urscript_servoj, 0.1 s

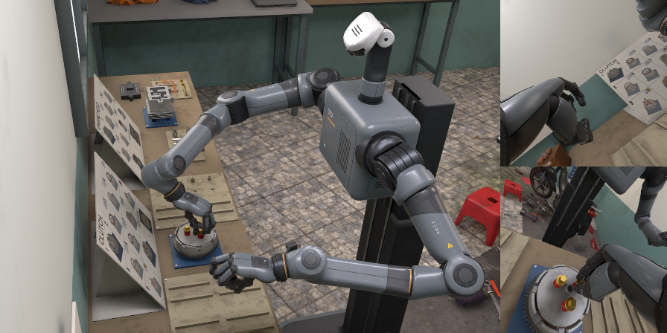R joints 70 30 -66 71 115 -96 -102, 516 -26 94, -5 2 -100, -91 40 6, 7, tips 17 35 123, 24 55 125, 6 60 125, -13 40 67. L joints -24 56 -3 129 -6 -19 57, 528 307 198, 64 -12 -75, -74 14 -66, 13, tips 17 -26 108, 26 -67 110, 6 -44 75, -13 -40 67. Torso joints 711. Base. Camera 731 1221 1154, -23 -80 -55, -97 25 4
servoj([1.2175, 0.5174, -1.1583, 1.2386, 1.9993, -1.6802, -1.7882]) # right
rq_move(238) # right
set_thumb([0.017, 0.035, 0.123]) # right
set_index([0.024, 0.055, 0.125]) # right
set_middle([0.006, 0.060, 0.125]) # right
set_ring([-0.013, 0.040, 0.067]) # right
servoj([-0.4163, 0.9794, -0.0575, 2.2474, -0.1025, -0.3242, 0.9944]) # left
rq_move(220) # left
set_thumb([0.017, -0.026, 0.108]) # left
set_index([0.026, -0.067, 0.110]) # left
set_middle([0.006, -0.044, 0.075]) # left
set_ring([-0.013, -0.040, 0.067]) # left
set_torso([0.711])
set_base([0.000, 0.000, 0.0000])

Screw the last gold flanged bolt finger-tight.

servoj([1.1913, 0.5584, -1.1414, 1.2836, 2.0032, -1.6164, -1.7002]) # right
rq_move(255) # right
set_thumb([0.018, 0.043, 0.122]) # right
set_index([0.024, 0.054, 0.123]) # right
set_middle([0.006, 0.053, 0.123]) # right
set_ring([-0.013, 0.040, 0.064]) # right
servoj([-0.4144, 0.9800, -0.0592, 2.2480, -0.1029, -0.3265, 0.9944]) # left
set_index([0.026, -0.067, 0.109]) # left
set_ring([-0.013, -0.040, 0.066]) # left
set_base([0.000, 0.000, -0.0003])
